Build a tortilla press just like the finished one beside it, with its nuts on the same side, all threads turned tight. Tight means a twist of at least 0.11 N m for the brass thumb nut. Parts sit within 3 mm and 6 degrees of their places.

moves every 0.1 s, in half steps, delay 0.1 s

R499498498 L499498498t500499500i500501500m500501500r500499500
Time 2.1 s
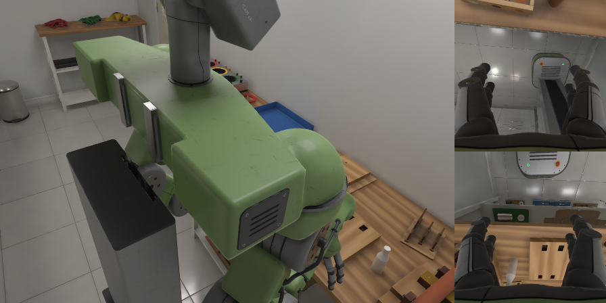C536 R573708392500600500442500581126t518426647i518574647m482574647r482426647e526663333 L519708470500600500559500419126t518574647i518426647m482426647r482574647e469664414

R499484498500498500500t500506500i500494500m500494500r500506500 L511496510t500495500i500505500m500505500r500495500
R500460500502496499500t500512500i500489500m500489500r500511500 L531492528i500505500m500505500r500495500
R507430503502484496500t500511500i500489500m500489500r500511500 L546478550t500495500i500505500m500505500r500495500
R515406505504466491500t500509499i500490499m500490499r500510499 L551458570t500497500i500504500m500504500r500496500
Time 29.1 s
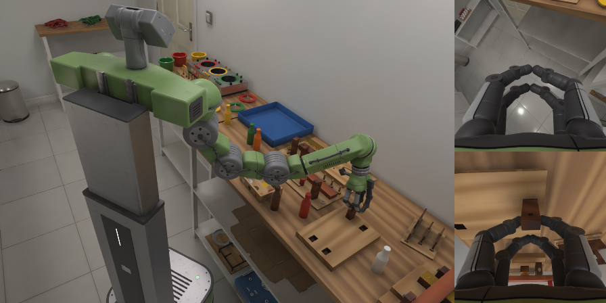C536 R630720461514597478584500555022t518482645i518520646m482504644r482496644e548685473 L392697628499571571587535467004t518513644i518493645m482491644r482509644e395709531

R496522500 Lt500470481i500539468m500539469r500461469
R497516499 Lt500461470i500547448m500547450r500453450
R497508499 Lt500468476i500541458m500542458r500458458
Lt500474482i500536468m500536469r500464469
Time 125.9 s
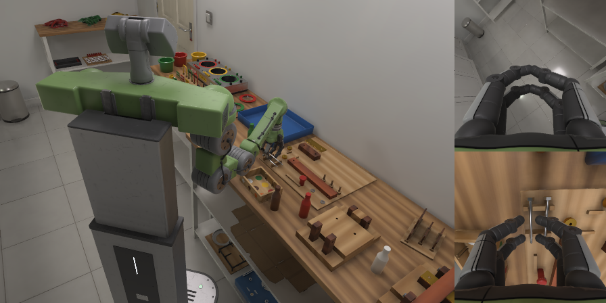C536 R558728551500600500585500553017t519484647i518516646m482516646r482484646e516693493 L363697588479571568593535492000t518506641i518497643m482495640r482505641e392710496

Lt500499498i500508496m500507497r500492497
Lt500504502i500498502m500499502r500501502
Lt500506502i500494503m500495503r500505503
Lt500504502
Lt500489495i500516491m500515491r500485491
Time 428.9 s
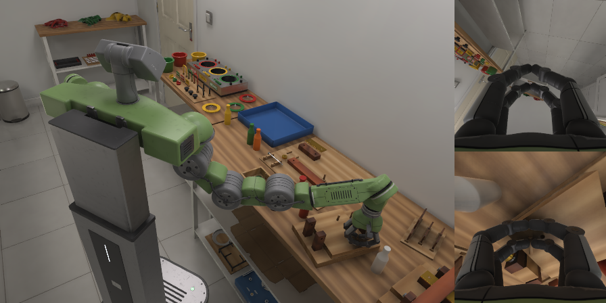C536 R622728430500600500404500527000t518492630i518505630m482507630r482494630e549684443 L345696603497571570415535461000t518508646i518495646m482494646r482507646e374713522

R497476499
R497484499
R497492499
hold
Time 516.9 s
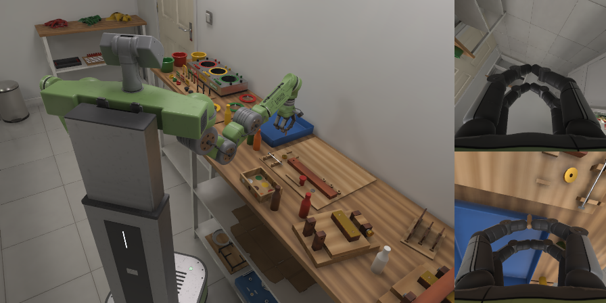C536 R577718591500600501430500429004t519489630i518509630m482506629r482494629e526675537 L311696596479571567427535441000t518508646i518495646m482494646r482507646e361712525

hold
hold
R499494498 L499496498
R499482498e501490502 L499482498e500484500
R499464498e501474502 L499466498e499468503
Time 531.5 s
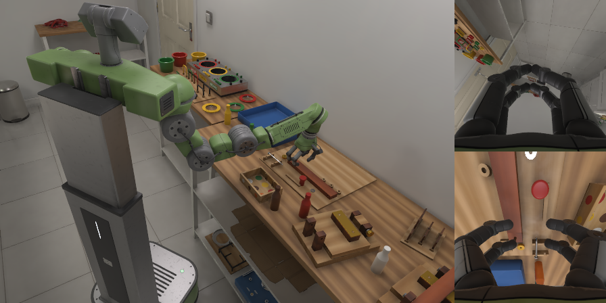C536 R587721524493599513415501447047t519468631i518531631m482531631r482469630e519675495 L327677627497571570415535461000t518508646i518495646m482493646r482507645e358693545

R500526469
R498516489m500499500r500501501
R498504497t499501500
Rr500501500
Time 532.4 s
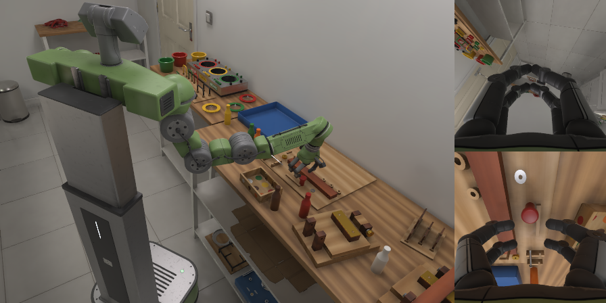C536 R588728518491598515415500447045t518470631i518531631m482530631r482470631e519680493 L327677628497571570415535461000t518508646i518495646m482493646r482507645e358693545

R497526499e501524502 Le500498500
R497514499
hold
hold
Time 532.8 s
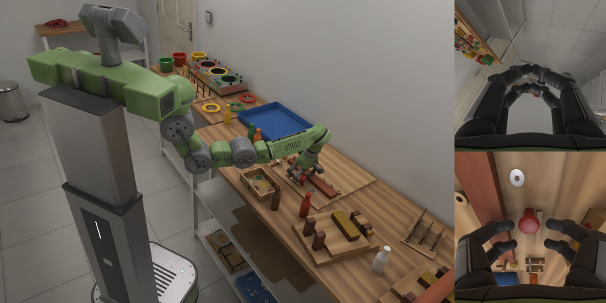C536 R588733518490598515415500447045t518470631i518531631m482530631r482470631e519683493 L327677628497571570415535461000t518508646i518495646m482493646r482507645e358693545

Rt500504500i500497500m500497500r500503500
Rt500506500i500495500m500495500r500505500
Ri500495500m500495500r500505500
Rt500503500i500495500m500495500r500505500 Lm500504499
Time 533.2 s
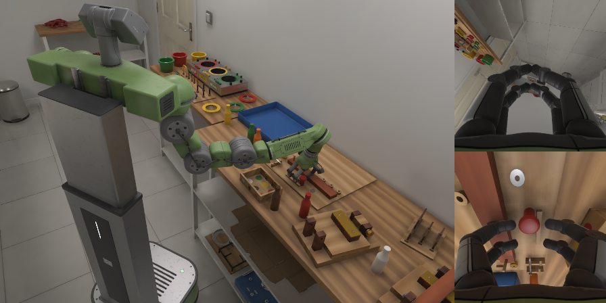C536 R588733518490598515415500447038t518474631i518528631m482527631r482473631e519683493 L327677628497571570415535461000t518508646i518495646m482493646r482507645e358693545

Rt500502500i500495500m500495500r500505500 Lr500496499
Ri500495500m500495500r500505500
Rt500502500i500495500m500495500r500505500
Rt500503500i500495500m500495500r500505500 Li500503498
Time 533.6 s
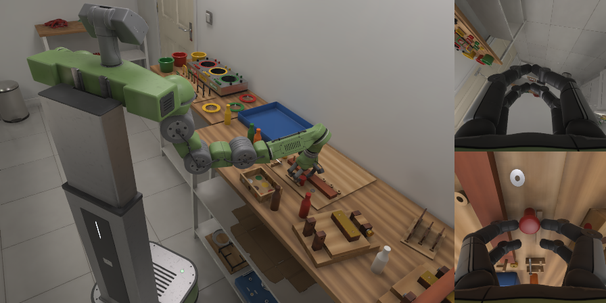C536 R588733518490598515415500447030t518477631i518522631m482522631r482479631e519683493 L327677628497571570415535461000t518508646i518495646m482494646r482507646e358693545

Rt500499499i500500499m500495500r500505500
Ri500500499m500495500r500505500
Rm500495500r500505500
Rm500495500r500505500
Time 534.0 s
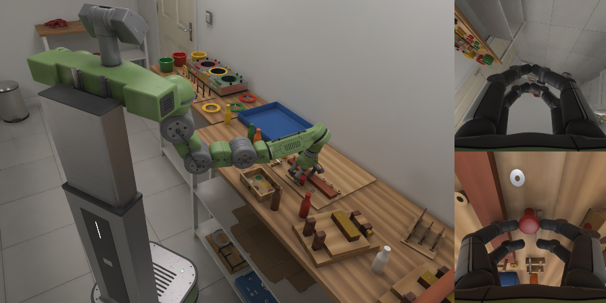C536 R588733518490598515415500447030t518476631i518521631m482516631r482484631e519683493 L327677628497571570415535461000t518508646i518495646m482494646r482507646e358693545

Rm500495500r500505500
Rm500495500r500505500
Rm500495500r500505500
Rm500495500r500505500
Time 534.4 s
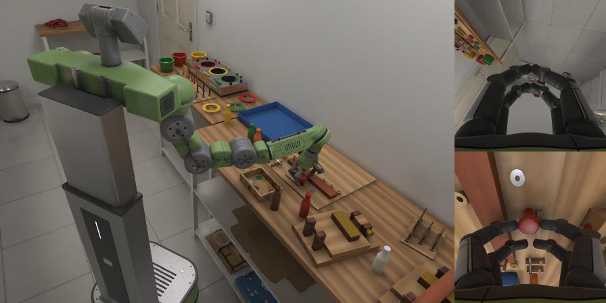C536 R588733518490598515415500447030t518476630i518521630m482510631r482490631e519683493 L327677628497571570415535461000t518508646i518495646m482494646r482507646e358693545

Rm500495500r500505500
Rt500510497i500491496m500492495r500508495
Rt500521490i500475485m500478482r500522482
Rt500529482i500464472m500468467r500532467
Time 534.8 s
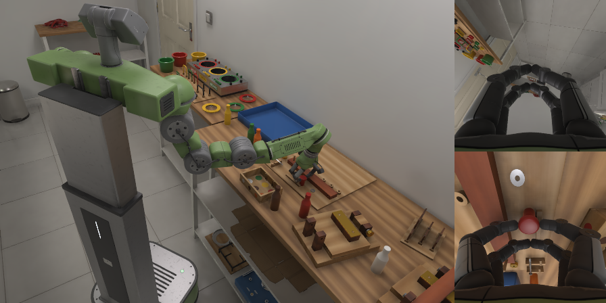C536 R588733518490598515415500447025t518479630i518520630m482506630r482494630e519683493 L327677628497571570415535461000t518508646i518495646m482494646r482507646e358693545

Rt501528480i500462467m500467464r500533464
Rt501527481i500461467m500467465r500533465
Ri500461468r500533466
hold
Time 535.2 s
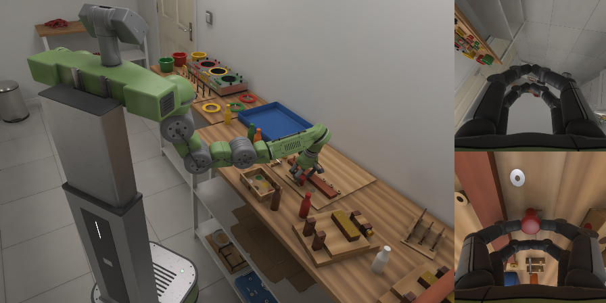C536 R588733519490598515415500447022t518482630i518520629m482505629r482495629e519683493 L327677628497571570415535461000t518508646i518495646m482494646r482507646e358693545

Rt501526480 Li500504499
R497500499
hold
R497496499
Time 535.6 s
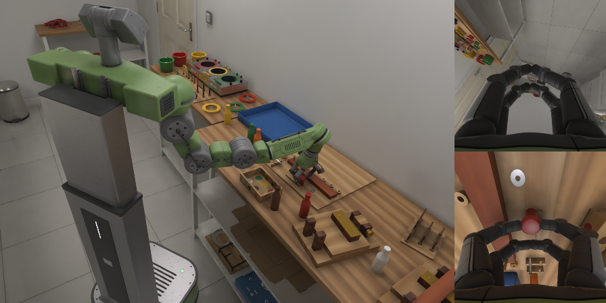C536 R588733519491598515415500447022t518482630i518520630m482505629r482495629e519683493 L327677628497571570415535461000t518508646i518495646m482494646r482507646e358693545

R498474501500498500500 Lm500503498
R498448508500496500500 Lr500497498
R493422535500486500500
R489410567500472500500
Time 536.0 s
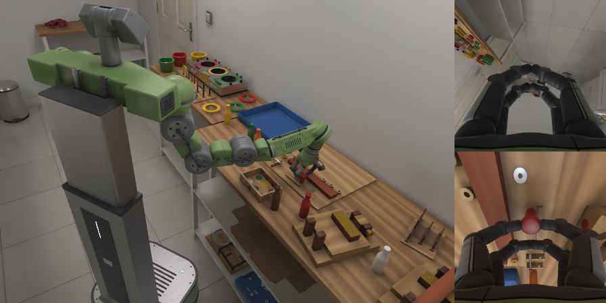C536 R588726520490598515417500445022t518482630i518520630m482505629r482495629e520677495 L327677628497571570415535461000t518508646i518495646m482493646r482506646e358693545

R486420597499460498500
R483444615500454500500
R484474614500456500500
R487496599500462500500
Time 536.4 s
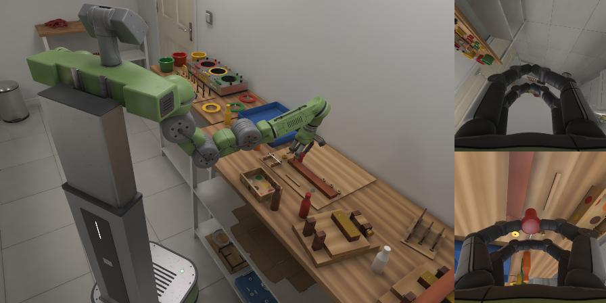C536 R585711542486598511437500423022t518482630i518520630m482505629r482495629e524665508 L327677628497571570415535461000t518508646i518495646m482494645r482507645e358693545

R490516564501474502500
R493522532503486501500
R496516509
hold
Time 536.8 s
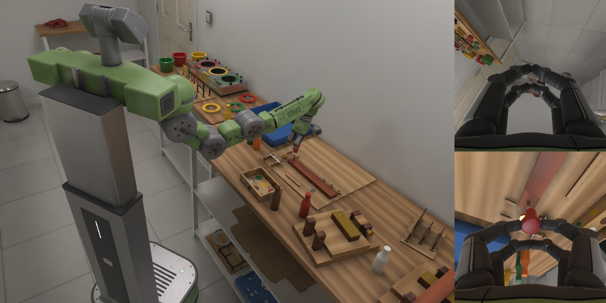C536 R583715554484598508451499413022t518482630i518520630m482505629r482495629e525666513 L327677628497571570415535461000t518508646i518495646m482494645r482507645e358693545

hold
hold
hold
R501508497502500499500
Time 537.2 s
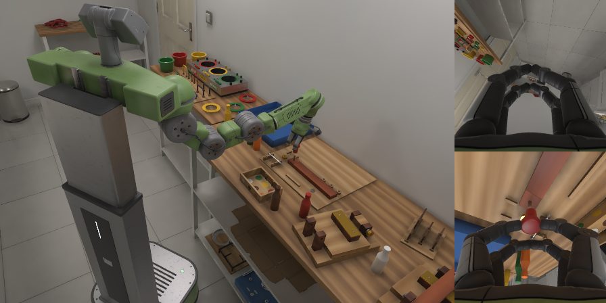C536 R583715554484598509450500413022t518482630i518520630m482505629r482495629e525666513 L327677628497571570415535461000t518508646i518495646m482494645r482507645e358693545

R502518496503500501500
R502520496503500501500
R501516497503500501500
R499514498
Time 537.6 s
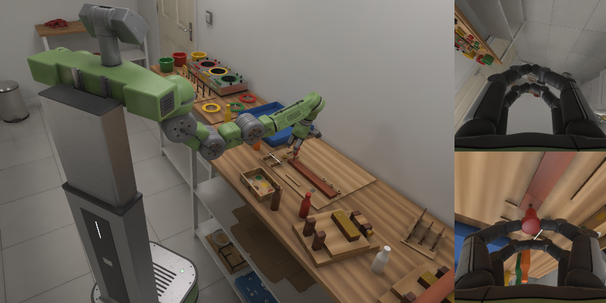C536 R584719554484598511451501413022t518482630i518520630m482505629r482495629e526669513 L327677628497571570415535461000t518508646i518495646m482494645r482507645e358693545

R499512498
R499514498
R497520499
R497514499
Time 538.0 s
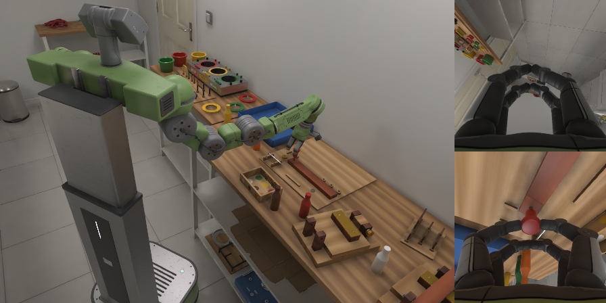C536 R584722554484598511451502413021t518483630i518520629m482505629r482495629e526671512 L327677627497571570415535461000t518508646i518495646m482494645r482507645e358693545

R497508499
R497506499i500461470m500466465
Lr500496499
hold
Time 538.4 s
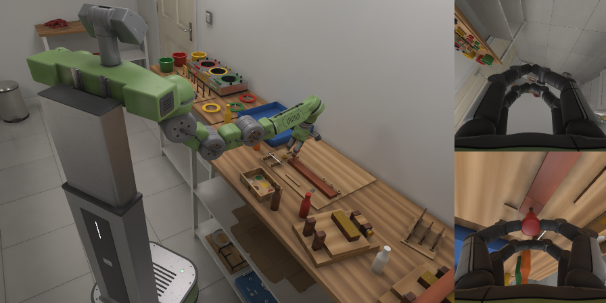C536 R584722554484598511451502413021t518483630i518520629m482505629r482495629e526671513 L327677628497571570415535461000t518508646i518495646m482494646r482507646e358693545

hold
hold
R496502498 Lm500504499
R496498498
hold
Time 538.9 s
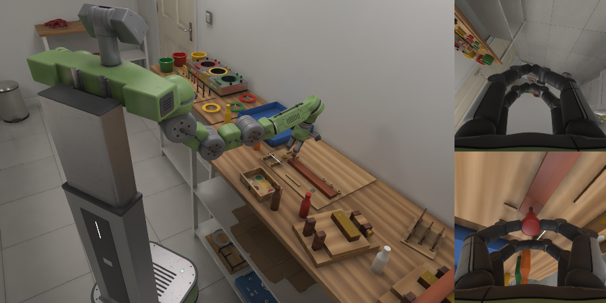C536 R584721554484598511451502413021t518483630i518520629m482505629r482495629e526671512 L327677628497571570415535461000t518508646i518495646m482493646r482506646e358693545

Rt500526479i500461468
hold
hold
hold
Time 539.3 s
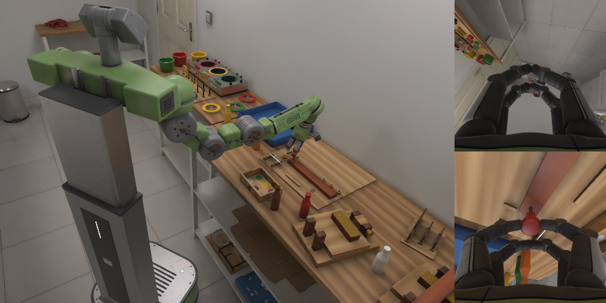C536 R584721554484598511451502413021t519483630i518520629m482505629r482495629e526671512 L327677628497571570415535461000t518508646i518495646m482493646r482506646e358693545

R499500498498500497500
R497500499496500493500
R497500499496500489500
R497500499496500489500
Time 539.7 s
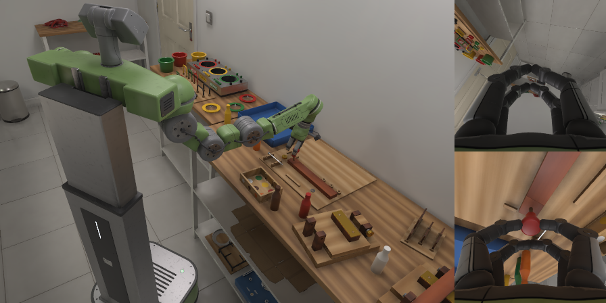C536 R584722554488599509451502413021t519483630i518520629m482505629r482495629e524673513 L327677628497571570415535461000t518508646i518495646m482493646r482506646e358693545

R497500499494500490500
R497500499495500491500
R499500498495500491500
R499500498495500491500
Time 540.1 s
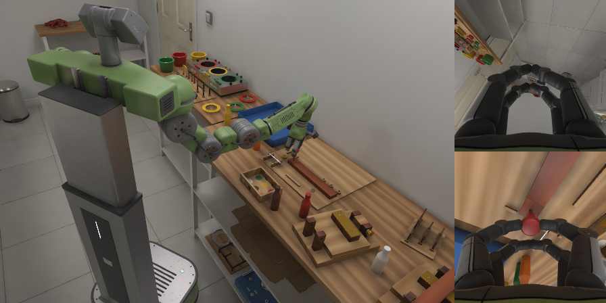C536 R584722554495600505451502413021t519483630i518520629m482505629r482495629e521676514 L327677628497571570415535461000t518508646i518495646m482493646r482506646e358693545

hold
hold
hold
hold
